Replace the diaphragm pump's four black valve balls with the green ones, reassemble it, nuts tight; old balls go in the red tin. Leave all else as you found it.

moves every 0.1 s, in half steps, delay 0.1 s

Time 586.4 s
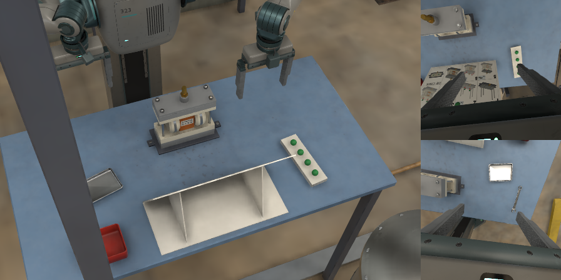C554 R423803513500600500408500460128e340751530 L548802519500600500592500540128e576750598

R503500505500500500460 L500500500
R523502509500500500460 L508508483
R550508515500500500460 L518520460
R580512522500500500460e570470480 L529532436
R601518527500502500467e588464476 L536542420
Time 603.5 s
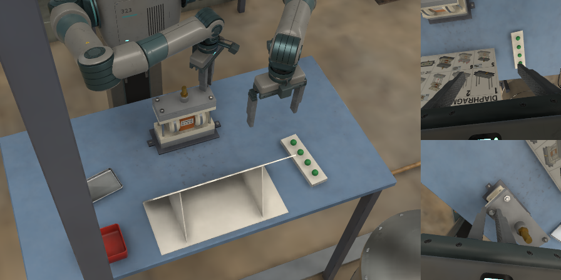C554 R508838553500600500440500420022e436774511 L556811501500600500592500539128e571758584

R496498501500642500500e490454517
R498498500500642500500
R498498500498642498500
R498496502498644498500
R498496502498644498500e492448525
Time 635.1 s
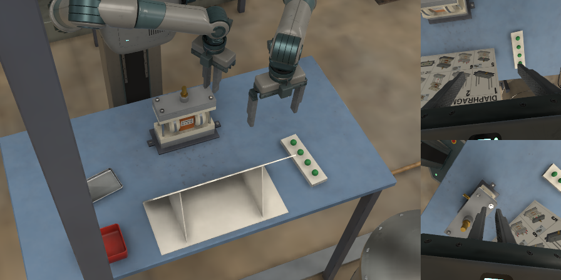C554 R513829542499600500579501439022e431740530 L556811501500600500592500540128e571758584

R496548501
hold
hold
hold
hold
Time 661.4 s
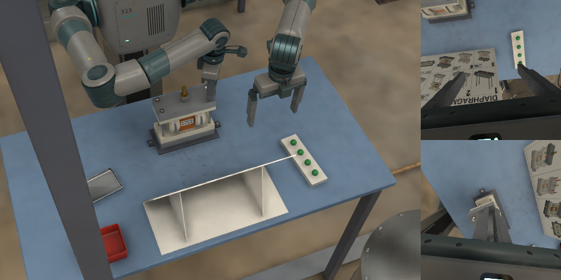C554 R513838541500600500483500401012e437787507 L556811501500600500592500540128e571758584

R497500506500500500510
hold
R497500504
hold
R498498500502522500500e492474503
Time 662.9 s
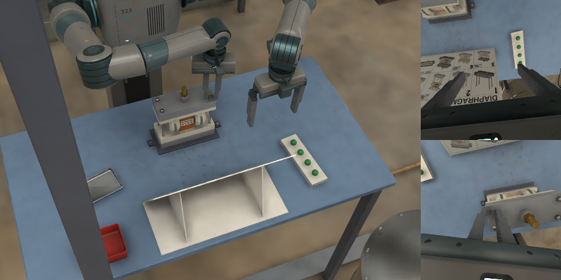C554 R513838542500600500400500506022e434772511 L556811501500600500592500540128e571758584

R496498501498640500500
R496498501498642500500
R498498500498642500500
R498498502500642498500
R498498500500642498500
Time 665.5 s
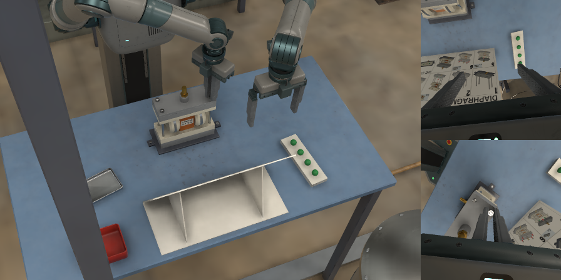C554 R513838542500600500578500437012e435735537 L556811501500600500592500540128e571758584

R498498502502368500500
R498498502502356500500
R498498502502354500500e492562442
R498498502502354500500
R498498502502354500500
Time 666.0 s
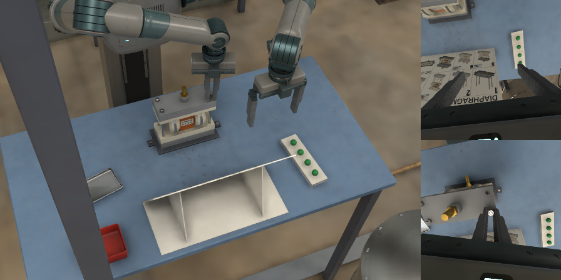C554 R513838542499600500599501517012e433744527 L556811501500600500592500540128e571758584

R498498502502354500500
R498498502502354500500
R497498504502352498500e499558462
R499498504502352498500
R499498504502352500500
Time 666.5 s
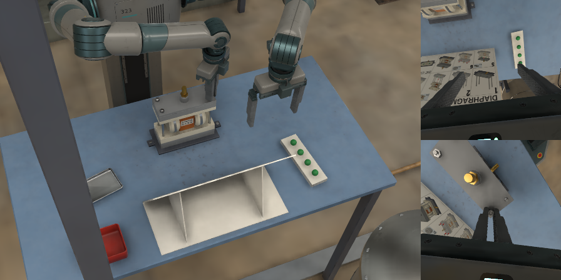C554 R513838542499600499536501593012e433756518 L556811501500600500592500540128e571758584

R499498504502354500500
R499498504502354500500
R499498504502354500500e505554477
R499498504502352500500
R499498504502352500500
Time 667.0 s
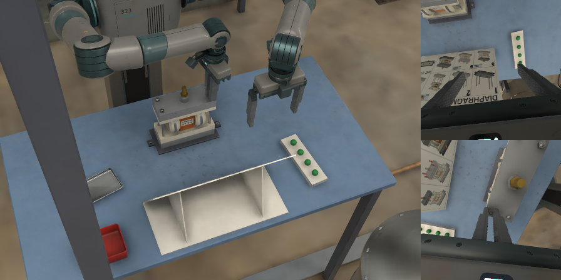C554 R513838541500600499439501579012e433766513 L556811501500600500592500539128e571758584

R499498504502352500500
R499498506502352500500e508546485
R499498506502352500500
R497498506502352500500
R497498506502370500500
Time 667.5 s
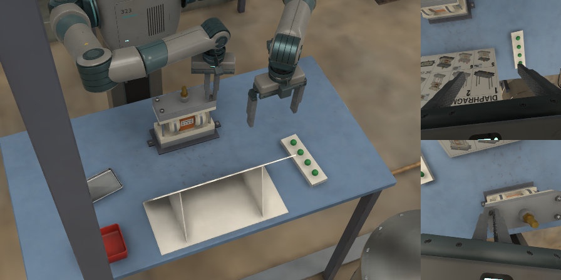C554 R513838541500600499401500487012e435775510 L556811501500600500592500539128e571758584

R497496506502412500500
R497494504
hold
hold
hold
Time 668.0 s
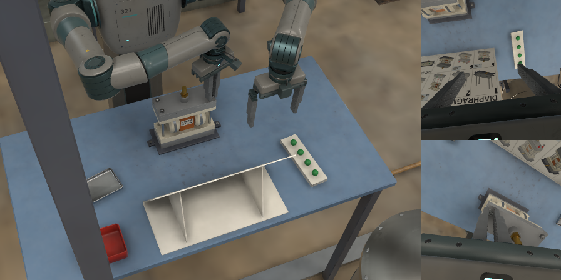C554 R513837541500600500425500434012e435780508 L556811501500600500592500540128e571758584

R484478496500510500500
R466460483500522500500
R435458462500536500500e432472482
R407472442500546500500e401478472
R385488427500554500500
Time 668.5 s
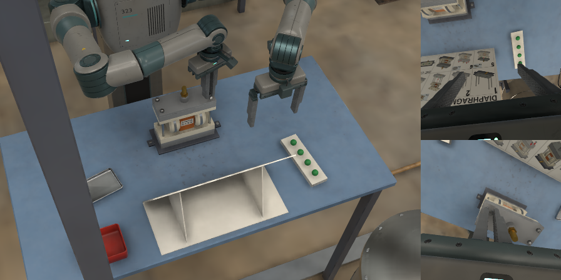C554 R509833539500600500419500441012e431777507 L556811501500600500592500540128e571758584

R376496420500558500500
R374498419500560502500
R374498419500560502500
R374502421500560502500e364506489
R374508421500560502500
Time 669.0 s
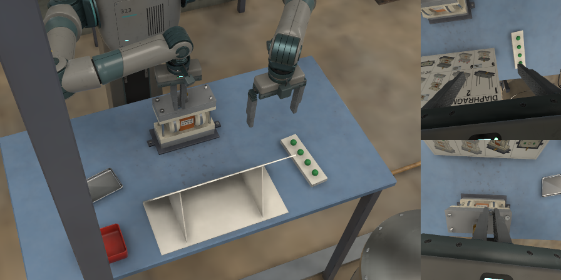C554 R485831523501600500403501477012e404776501 L555811501500600500592500540128e571758584

R378526424500560502500
R381546426500560502500
R387564429500560500500
R391574430500560500500
R395578432500560500500e395552511
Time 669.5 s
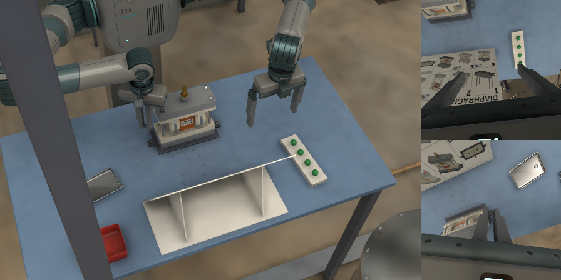C554 R461838507500600500402500520012e377781500 L555811501500600500592500540128e571758584

R396582435500560502500e401548516
R396582435500558502500
R398584437498558502500
R400582437498558500500
R404578438498556500500
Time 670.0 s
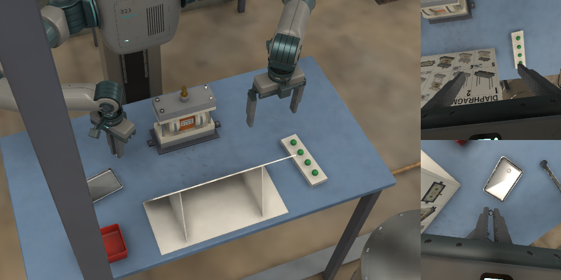C554 R440855493500600501419499558012e356792504 L555811501500600500592500540128e571758584

R415570445498550500500
R428556455498542502500
R453536473498526502500
R476518486500514502500
R494504497
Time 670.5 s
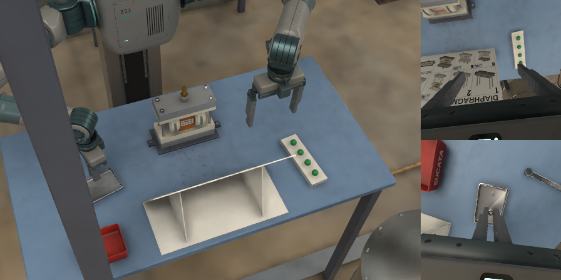C554 R423868482500600500442500582012e343800509 L555811501500600500592500540128e571758584

hold
hold
hold
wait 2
R503496505
hold
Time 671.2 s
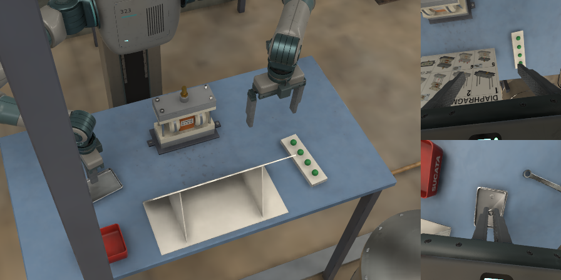C554 R422869482500600500444499583012e342801509 L555811501500600500592500540128e571758584

hold
hold
hold
R500518502e502502498
R500540500
R500562500
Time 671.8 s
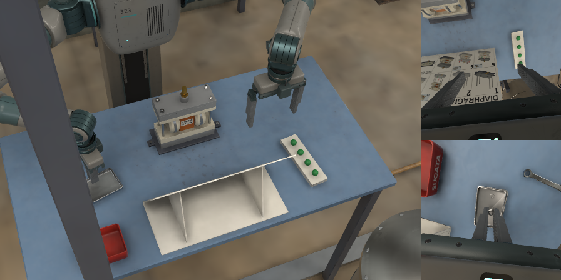C554 R423870482500600500444500583012e342800509 L555811501500600500592500540128e571758584

R502570500
R502566502
R500550502498500498500
R499530504
hold
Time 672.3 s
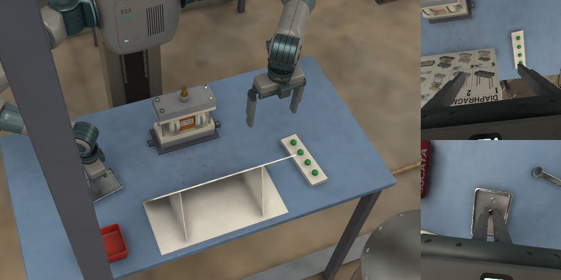C554 R423883481500600500444500583012e343806508 L555811501500600500592500539128e571758584

hold
hold
hold
R502498502500500500510
hold
hold
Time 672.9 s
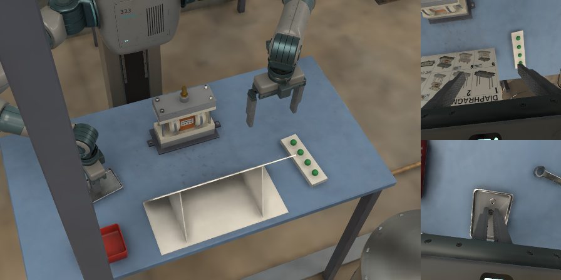C554 R423884482500600500444500583018e342807508 L555811501500600500592500540128e571758584

R500498502
R501484504500508502500
R505458507500522502500
R517432521500548500500
R536414544500576500500e521458491
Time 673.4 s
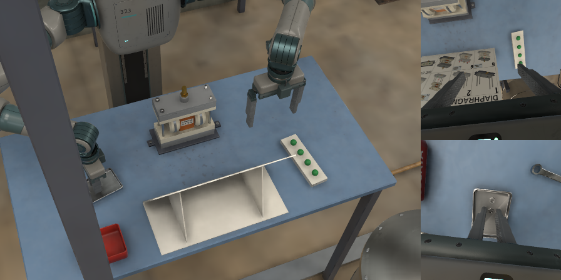C554 R423881482500600500449500586022e343806508 L555811501500600500592500540128e571758584

R552410562500598500500e532454486
R562412576500610502500e549448481
R567416580500614500500e553448481
R569416583500616500500e559442482
R571416585500618500500
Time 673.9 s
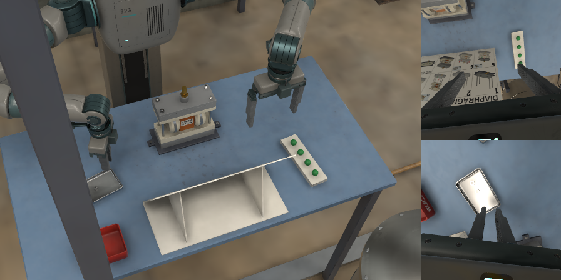C554 R434864494500600500516500599022e349797506 L555811501500600500592500540128e571758584

R570416587500618500500
R570416587500620500500
R571416585500620500500e577420495
R570416587502620500500e581412501
R572416587502620500500
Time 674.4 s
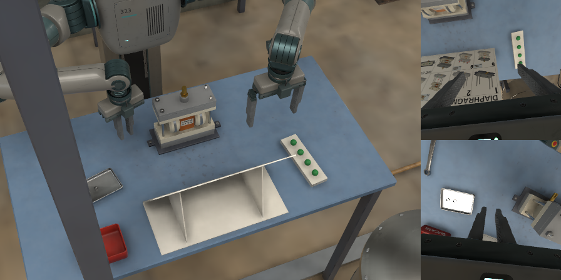C554 R448847511500600499584500554022e362783504 L555811501500600500592500540128e571758584

R574420591500622500500
R579428596500624500500
R579444596500622500500e597404528
R572476587500612498500
R558510573500596498500
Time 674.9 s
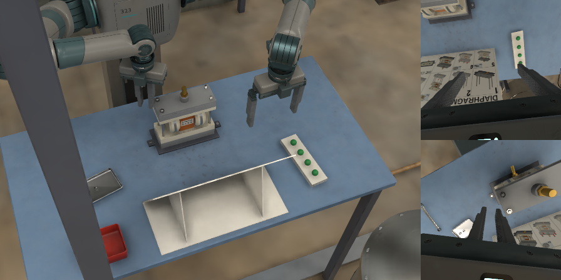C554 R464833530500600499596500473022e381763507 L555811501500600500592500540128e571758584

R537534550502568498500
R518540527502540500500
R507530511502518500500
hold
hold
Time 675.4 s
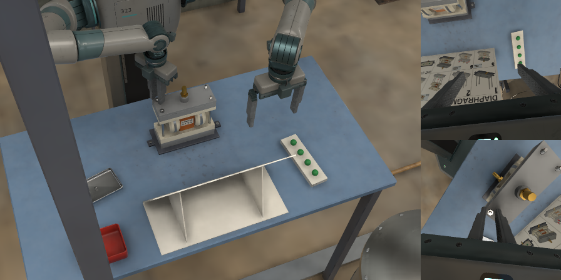C554 R471838538499600500579501438022e392756509 L556811501500600500592500540128e571758584

hold
hold
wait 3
R496500501
hold
hold
